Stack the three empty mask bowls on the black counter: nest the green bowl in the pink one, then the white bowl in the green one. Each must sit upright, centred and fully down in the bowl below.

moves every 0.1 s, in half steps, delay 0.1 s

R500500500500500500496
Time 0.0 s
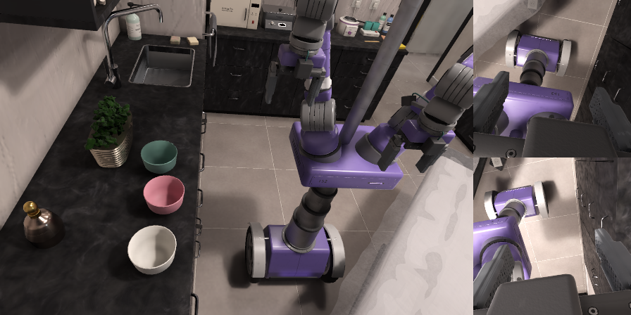C544 R544595403500600500400500496094e566562469 L617618375500600500400500496094e670564428

R487510505498506501500
R469524514496514501488
R446540524492524502500
R429554531488530503486
R420562535488534503500
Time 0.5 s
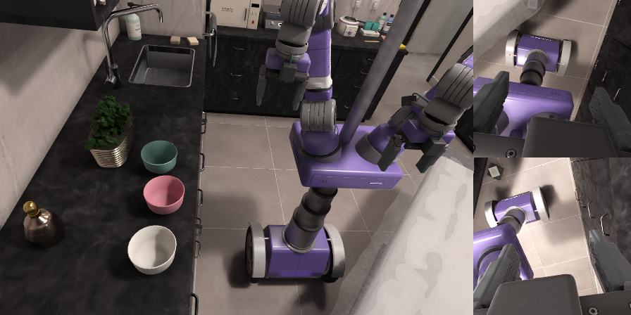C544 R536601406499600496400499509075e567563473 L617618375500600500400500496094e670564428

R419562538489536505492
R418562536489536505500
R418562536487536505493
R418562536487536505500
R417562538489536505492
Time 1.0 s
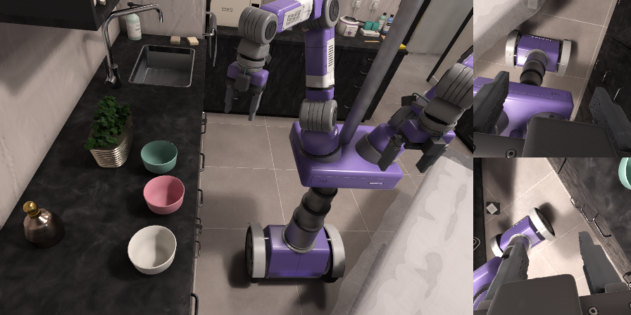C544 R514618416492599486409499541060e570563478 L617618375500600500400500496094e670564428

R416562536488536503500
R418562536488536503493
R418562536487536505500
R416560536487536505492
R416560536489536505500
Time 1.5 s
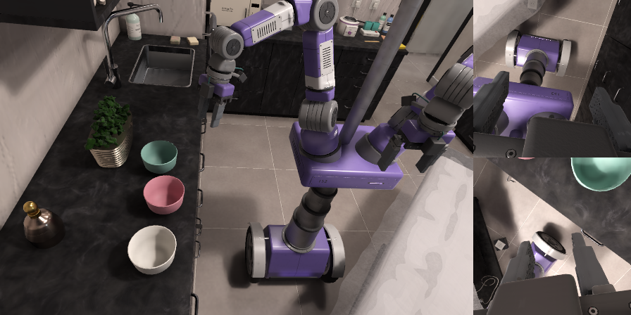C544 R492635426483596479428503569038e567563474 L617618375500600500400500496094e670564428

R416562534489536505493
R418564534488536503500
R418562536488536503496
R428552531489530505500
R442540523491524506500
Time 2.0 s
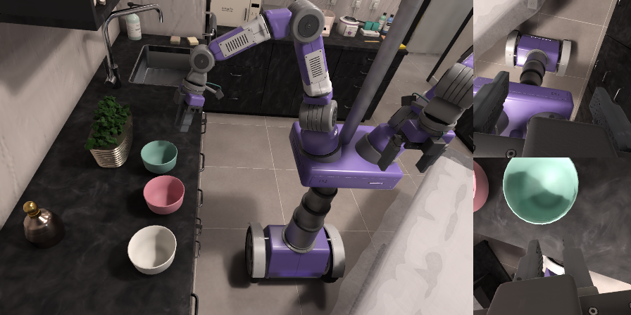C544 R470651436474593476454509588026e555565459 L617617375500600500400500496094e670564428

R464524513495514503500
R485510504
hold
hold
hold
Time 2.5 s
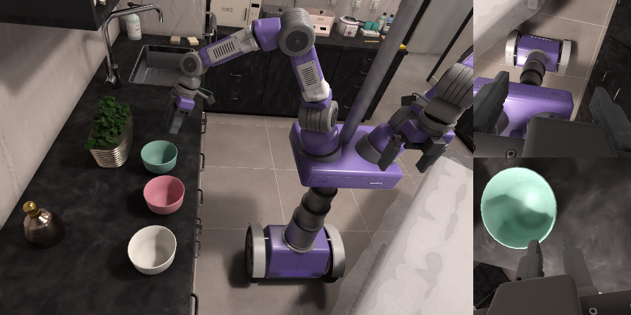C544 R464656439470592476462512592026e549569448 L617617375500600500400500496094e670564428

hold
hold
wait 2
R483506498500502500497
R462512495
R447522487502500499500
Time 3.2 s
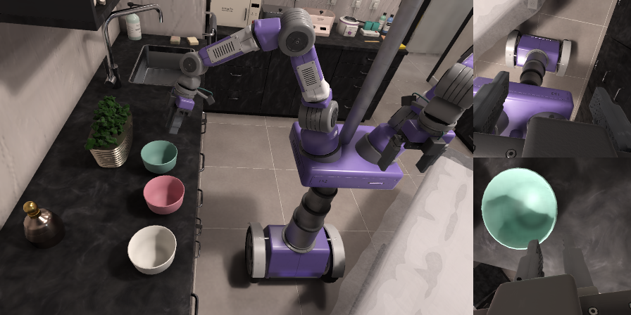C544 R463656439469592476462512592026e547570446 L617617375500600500400500496094e670564428

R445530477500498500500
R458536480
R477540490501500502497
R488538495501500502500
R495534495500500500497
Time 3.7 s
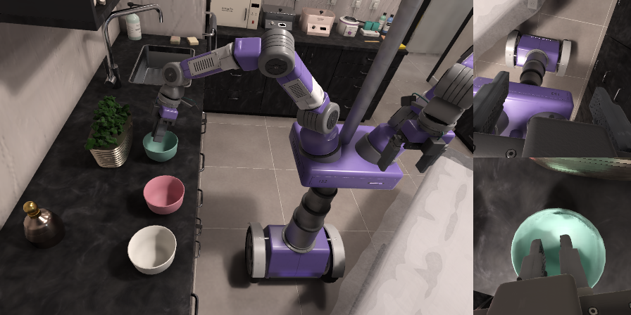C544 R451664435470592476461511592020e536580436 L617618375500600500400500496094e670564428

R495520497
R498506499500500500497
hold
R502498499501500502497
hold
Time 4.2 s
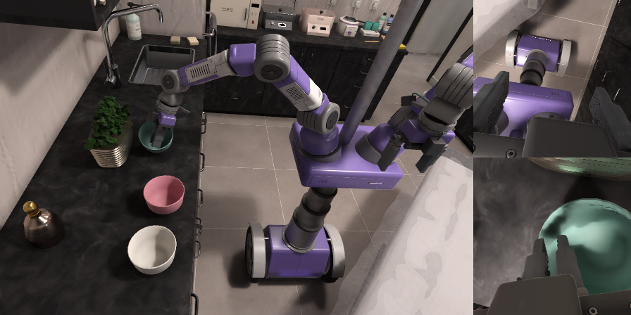C544 R450669434470592476461511592013e534583434 L617617375500600500400500496094e670564428

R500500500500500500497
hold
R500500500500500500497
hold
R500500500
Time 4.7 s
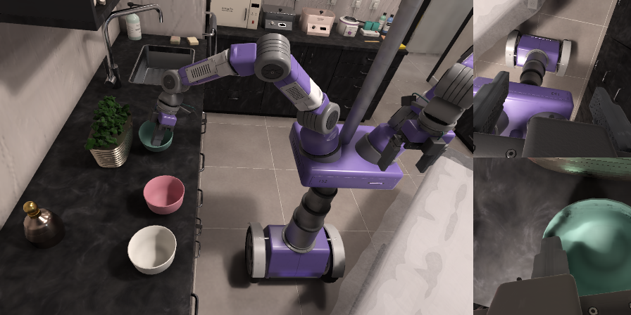C544 R450669434469592476461511592000e534582434 L617618375500600500400500496094e670564428

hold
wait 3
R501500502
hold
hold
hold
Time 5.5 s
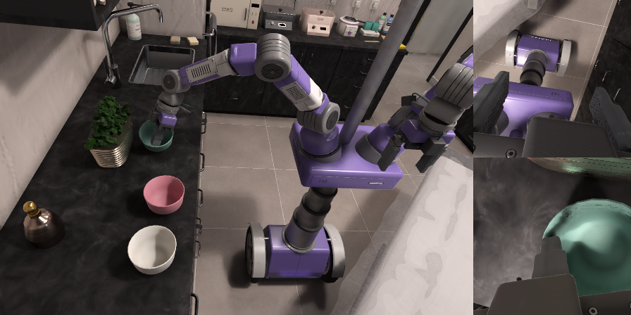C544 R450669434469592476461511592000e534582435 L617618375500600500400500496094e670564428

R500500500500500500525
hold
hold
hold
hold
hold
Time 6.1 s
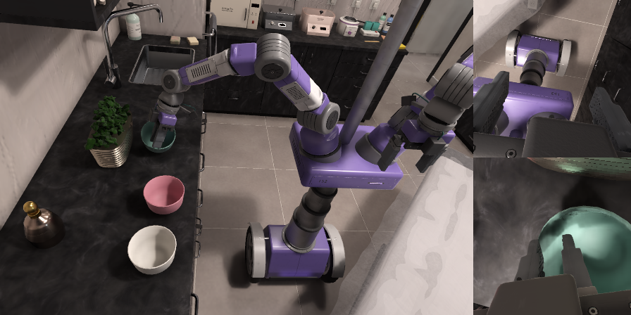C544 R450669434469592476461511592025e534582435 L617618375500600500400500496094e670564428

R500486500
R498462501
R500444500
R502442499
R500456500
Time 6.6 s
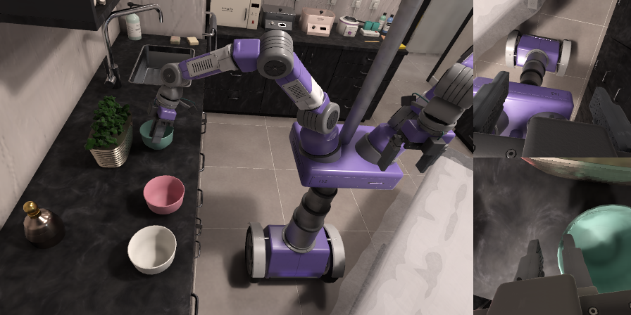C544 R450662434469592476461511592025e536580436 L617618375500600500400500496094e670564428

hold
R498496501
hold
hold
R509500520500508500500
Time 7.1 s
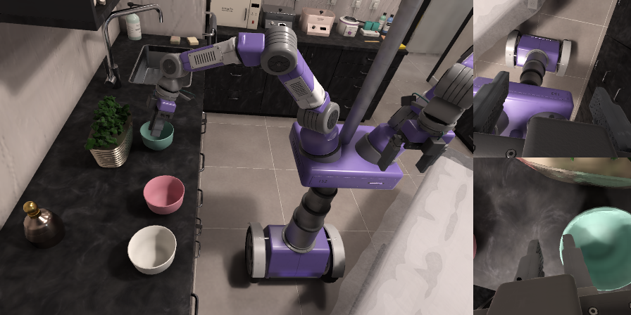C544 R450656434469592476461511592025e538578437 L617618375500600500400500496094e670564428

R517500543500518500500
R528496567498526501500
R534496582498532501500
R538496589500536500500
R536496584502536499500
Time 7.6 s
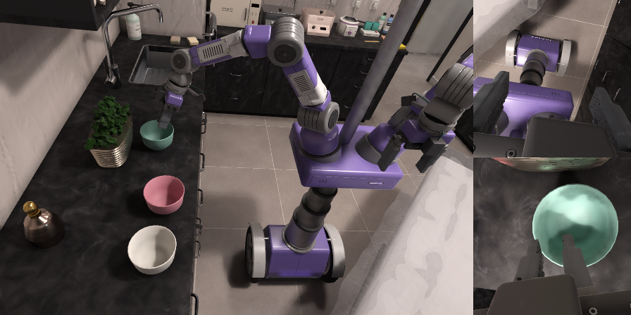C544 R455656448465592481478511597025e543573443 L617618375500600500400500496094e670564428

R528498569500528500500
R519498549499520498500
R509500529
R504500507
hold
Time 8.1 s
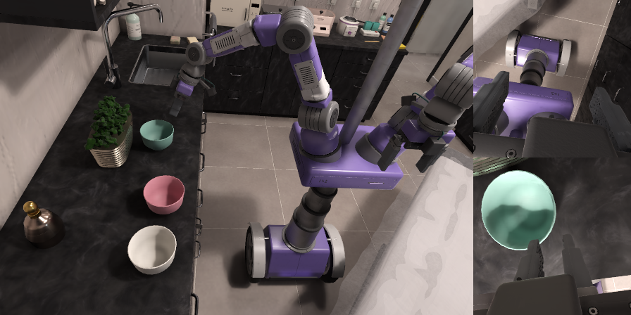C544 R462655464463592489500512599025e549568450 L617617375500600500400500496094e670564428

hold
R482506503501500502497e477516469
R464514503e456532449
R447524501e442548451
R442532500e440554466
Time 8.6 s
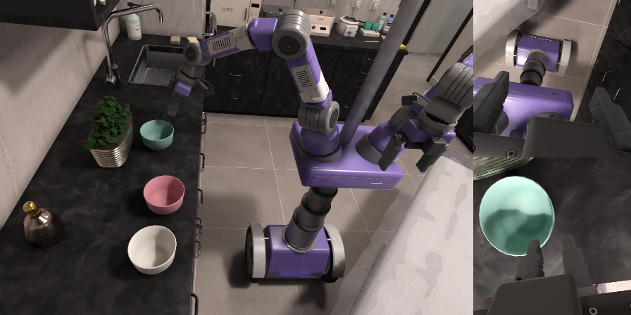C544 R459656464462592490500511599025e544572445 L617617375500600500400500496094e670564428

R457540501500500500497e449546480
R475542498
R487538497500500500497
R493532498
R496520499500500500497
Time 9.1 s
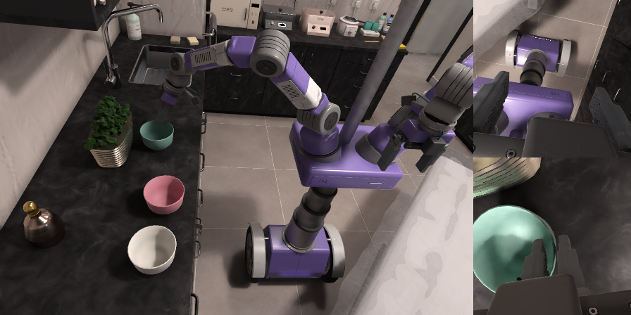C544 R449666464463592490500511599016e532583439 L617617375500600500400500496094e670564428

hold
hold
R502498499500500500497
hold
R500500500500500500497
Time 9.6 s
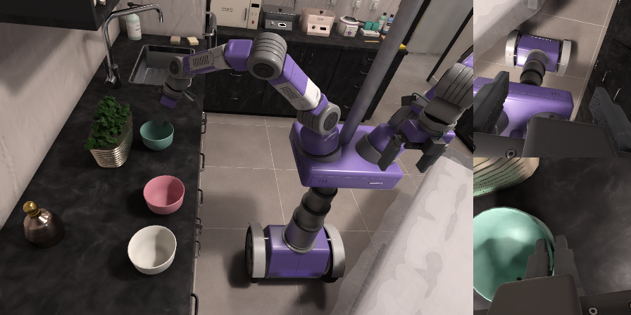C544 R448669464463592490500511599010e531584439 L617617375500600500400500496094e670564428

hold
hold
hold
R500500500500500500497
hold
hold
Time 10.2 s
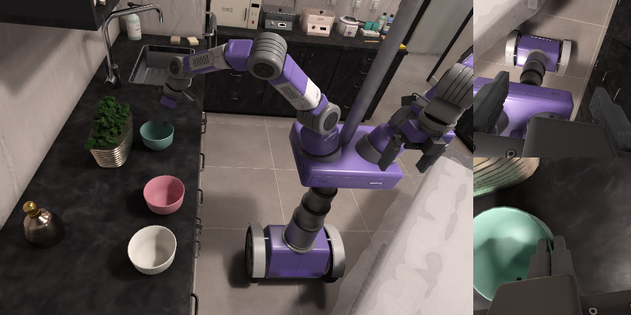C544 R448669464463592490500511599006e531584439 L617618375500600500400500496094e670564428

R501478498500498500507
R503456487500496500500
R508446459500492500500
R514452428500488500500
R518460409500486500500
